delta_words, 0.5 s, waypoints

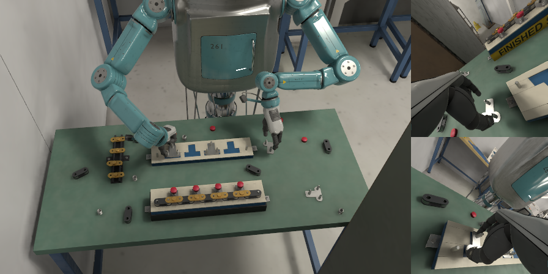R -138 1127 865, 7 100 -4, 42 0 91, 24, tips 16 20 124, 15 74 125, 6 45 63. L 229 1122 895, 0 100 0, -38 0 92, 34, tips 15 -13 124, 15 -81 125, 6 -44 74. Base. Camera 1170, 0 78 63, 100 1 0

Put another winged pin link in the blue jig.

R left 2 down 1 near 1 tipright 1 close 15t501510499i501490498m500500500 L left 1 down 17 away 1 open 1t500500500i500500500m500500500
